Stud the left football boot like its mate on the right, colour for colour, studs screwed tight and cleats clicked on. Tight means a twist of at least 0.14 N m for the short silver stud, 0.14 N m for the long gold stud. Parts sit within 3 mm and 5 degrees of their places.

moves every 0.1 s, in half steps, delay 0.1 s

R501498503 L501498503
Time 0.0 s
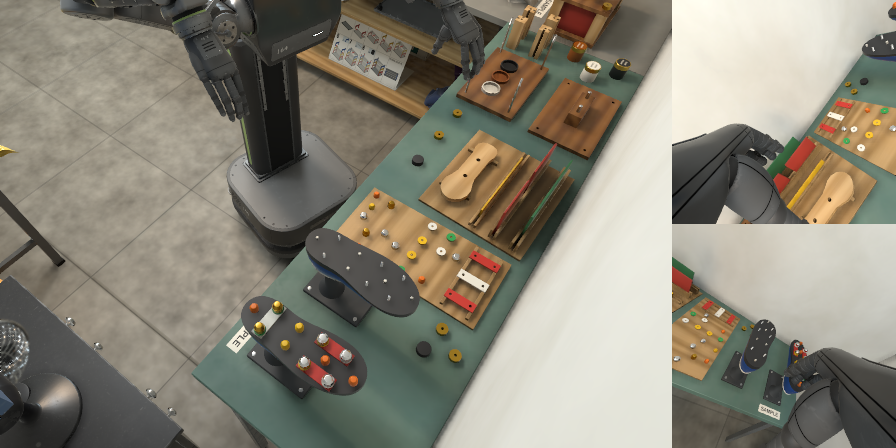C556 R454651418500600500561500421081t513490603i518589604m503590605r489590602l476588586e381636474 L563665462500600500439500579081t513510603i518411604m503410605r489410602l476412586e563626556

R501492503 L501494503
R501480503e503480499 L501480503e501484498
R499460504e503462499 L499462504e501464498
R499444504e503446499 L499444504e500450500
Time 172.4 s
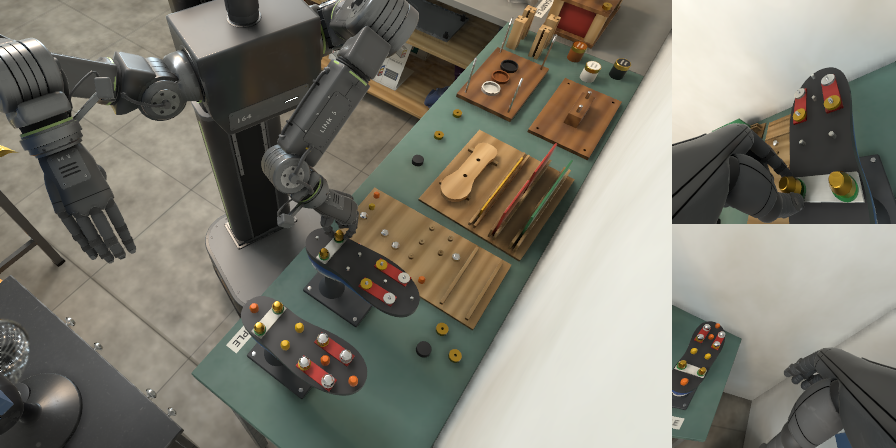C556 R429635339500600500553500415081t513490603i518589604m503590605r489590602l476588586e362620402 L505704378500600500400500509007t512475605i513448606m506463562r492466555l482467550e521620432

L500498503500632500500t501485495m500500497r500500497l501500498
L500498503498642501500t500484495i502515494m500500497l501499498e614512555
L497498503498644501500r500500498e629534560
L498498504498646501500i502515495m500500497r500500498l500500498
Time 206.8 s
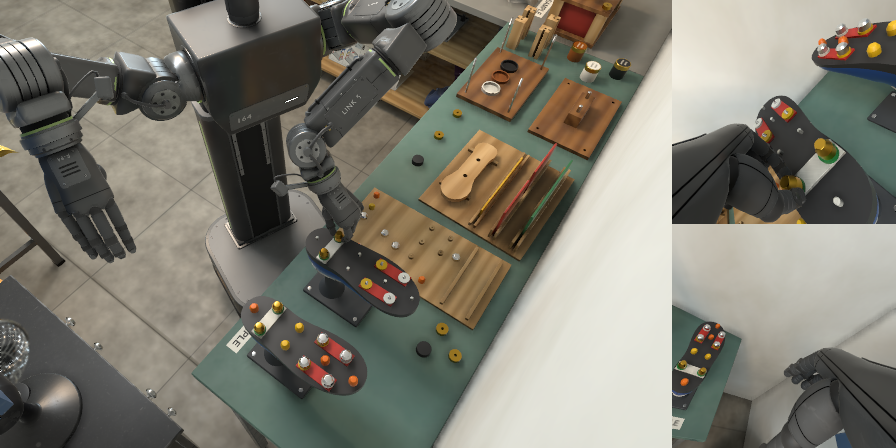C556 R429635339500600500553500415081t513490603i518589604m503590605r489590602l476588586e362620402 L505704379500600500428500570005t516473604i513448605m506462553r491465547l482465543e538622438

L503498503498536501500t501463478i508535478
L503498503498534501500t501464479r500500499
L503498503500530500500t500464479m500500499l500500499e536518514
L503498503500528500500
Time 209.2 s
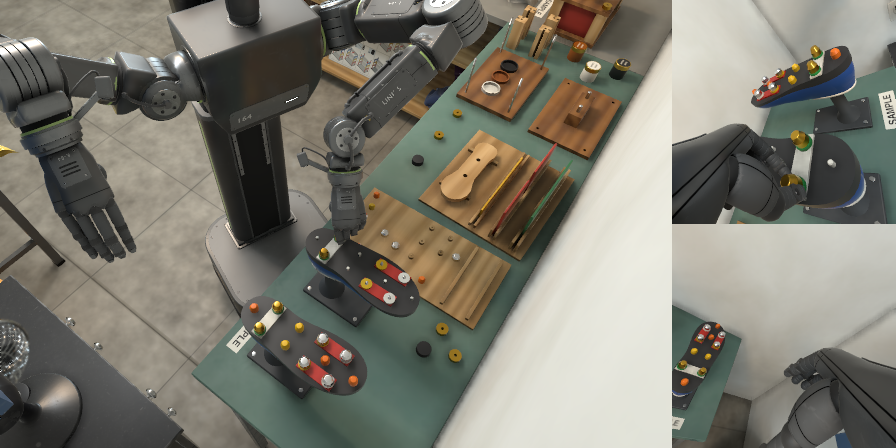C556 R429635339500600500553500415081t513490603i518589604m503590605r489590602l476588586e362620402 L505704379501600500492500600003t518471604i513449604m506462553r492464547l481465543e555628448

L503498500500508500500
L503498500500510503500
L503498500500510503500
L503498500500510500500t494464479
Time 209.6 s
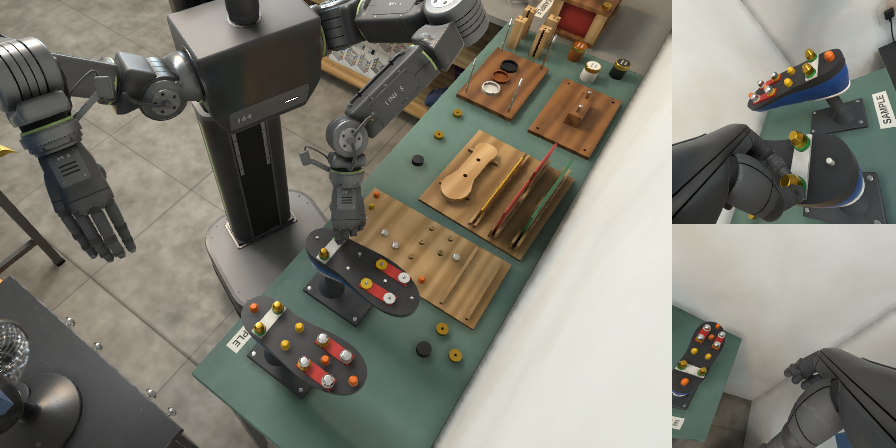C556 R429635339500600500553500415081t513490603i518589604m503590605r489590602l476588586e362620402 L505704379500600500497500600003t517472604i513449604m506462553r492464547l481465543e556629448

L503498500500510500500
L503498500500510500500
L504498502500508500500
L504498502500508500500
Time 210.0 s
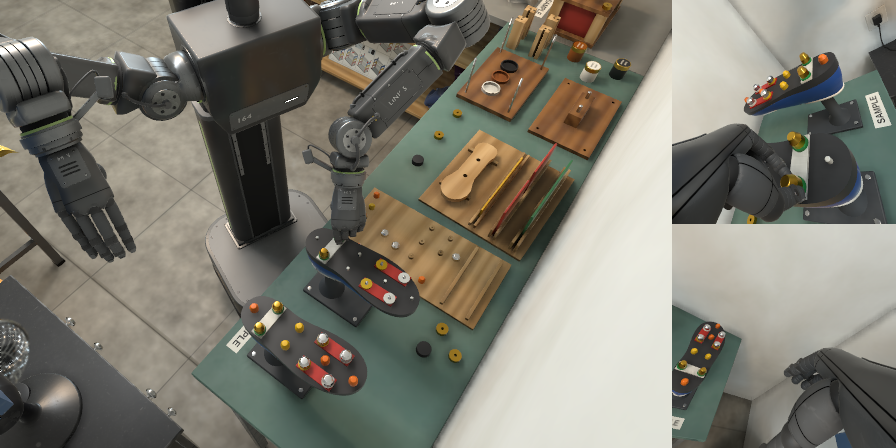C556 R429635339500600500553500415081t513490603i518589604m503590605r489590602l476588586e362620402 L505704378500600500502500600004t517472604i513449604m506462553r492464547l481465543e557629449

L503498500500510500500
L503498500500510500500t493464478
L503498500500510500500e501498502
L503498500500510500500e500494503
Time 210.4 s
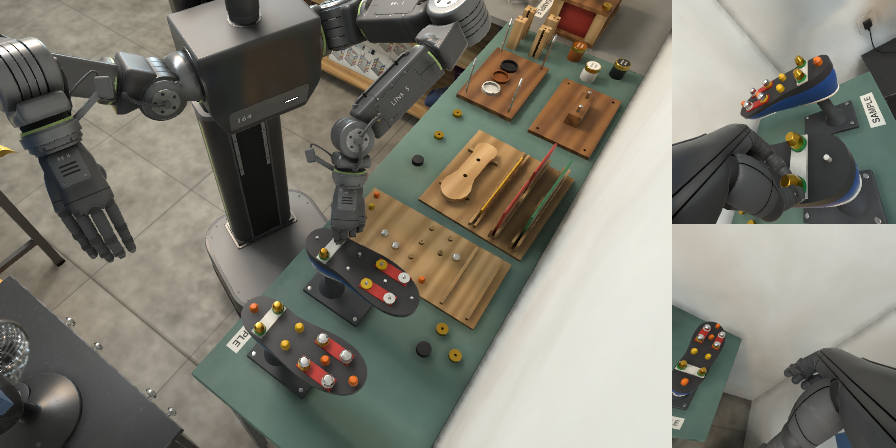C556 R429635339500600500553500415081t513490603i518589604m503590605r489590602l476588586e362620402 L505704379501600500508500600004t516472604i513449604m506462553r492464547l481465543e557629450

L503498500501510502500
L501500502500500500500
hold
hold
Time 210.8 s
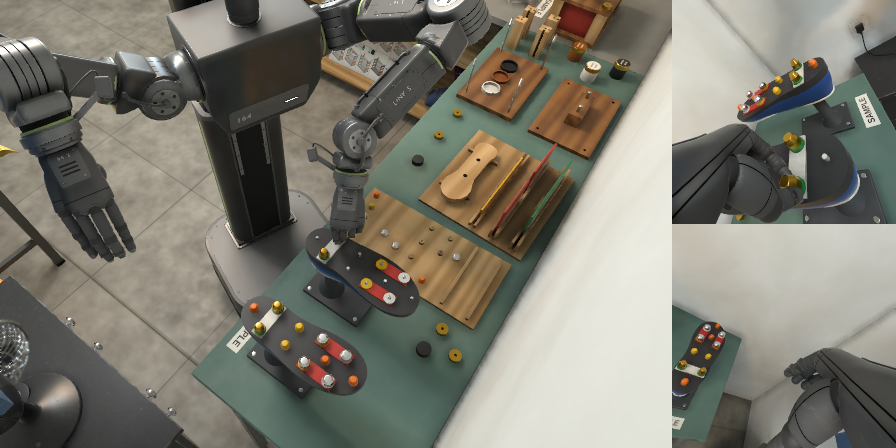C556 R429635339500600500553500415081t513490603i518589604m503590605r489590602l476588586e362620402 L505704379500600500510500599004t514472604i513448605m506462553r492464547l481465543e557629450

hold
hold
L501500502
hold
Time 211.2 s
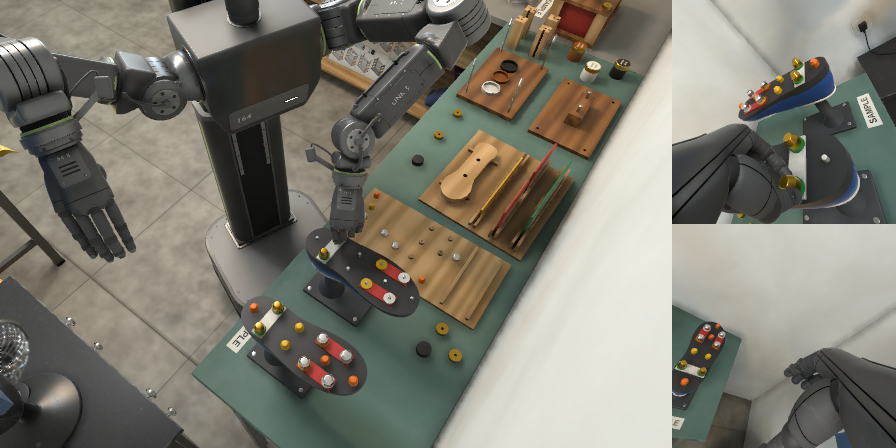C556 R429635339500600500553500415081t513490603i518589604m503590605r489590602l476588586e362620402 L505705379500600500509500600004t513472604i513448605m506462553r492464547l481465543e557629450

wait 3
Lt497480492i504521491
Lt501500500i500501500
Lt500501500i500499500
Lt499501500i500498500
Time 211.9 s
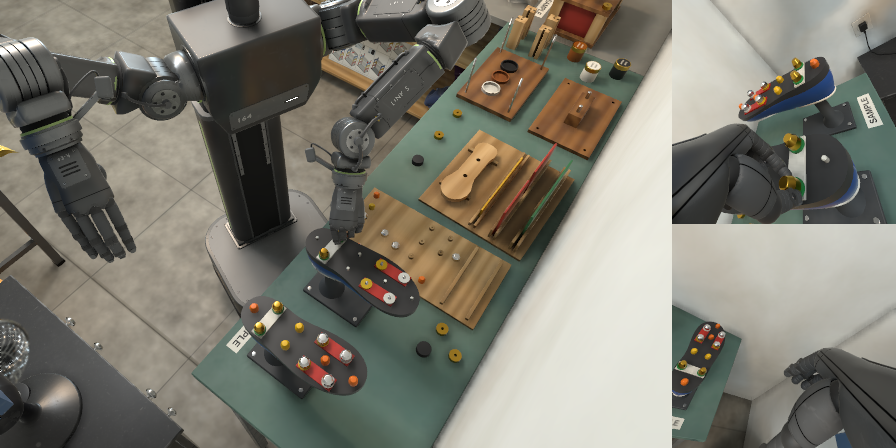C556 R429635339500600500553500415081t513490603i518589604m503590605r489590602l476588586e362620402 L505704378501600500509500600006t513473604i513448605m506462553r492464547l481465543e557629449

Lt498501499i500498500
Lt499501499i501498500
Lt499506499i500495500m500501504r500502502l500501503
Lt500506500i500496500m500500505r500501502
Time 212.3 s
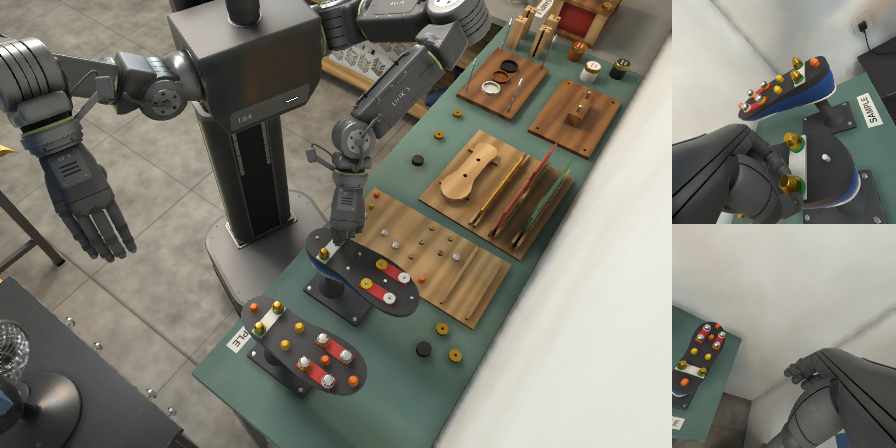C556 R429635339500600500553500415081t513490603i518589604m503590605r489590602l476588586e362620402 L505705378501600500510500600009t512476604i513445605m506462553r492464547l481465543e557629449

L501498504500478500500t500503501i499498501m500500505r500502505l501502505
L503498503500438500500m499500505r500500504l501500503
L503498503500400500500m499500504r500500502e445484455
L501498502499380498500m500500502r500500502l500500501
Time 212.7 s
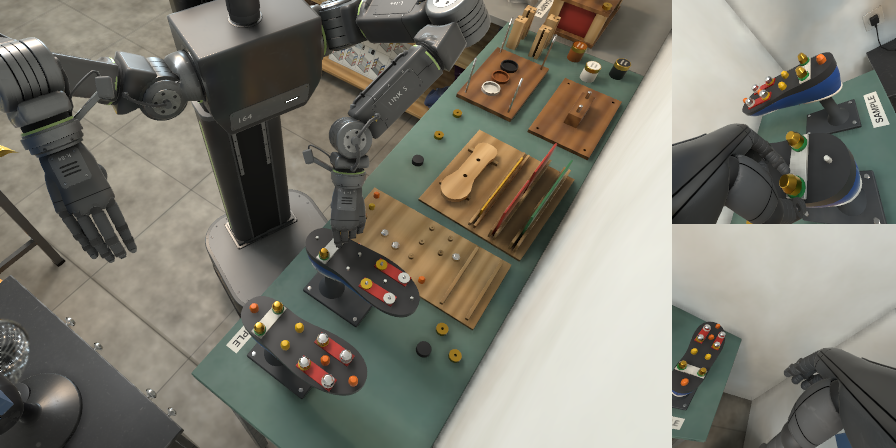C556 R429635339500600500553500415081t513490603i518589604m503590605r489590602l476588586e362620402 L505705379500600500497500600016t512480604i513441606m506463559r492466552l482467547e556628448

L500490500499390498500m500500502l500500501
L500480503499422498500r500500502l500500501
L498468501499452498500r500500502l500500501e458474486
L497462500499468498500e458462497
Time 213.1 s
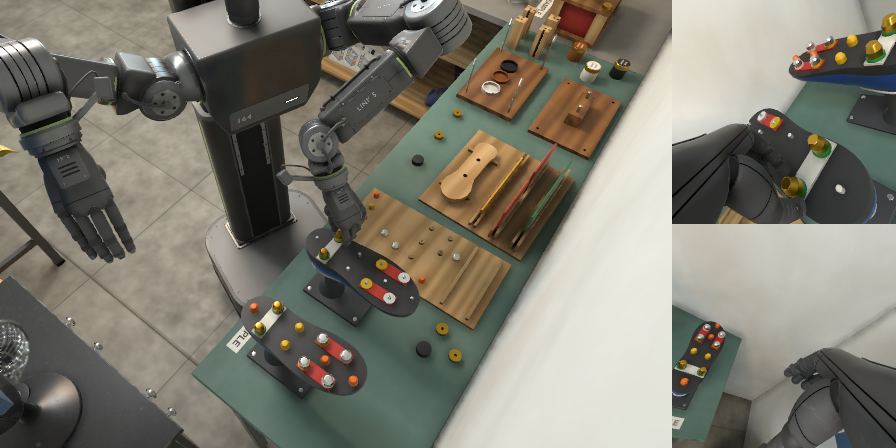C556 R429635339500600500553500415081t513490603i518589604m503590605r489590602l476588586e362620402 L505704378500600501441499581015t512480604i512442606m505463562r492466554l482466549e545626440

L493466495500472500500e451462495
L488478486500470500500e446472486
L483488478500466500500e439486476
L478494469500460500500e442506463
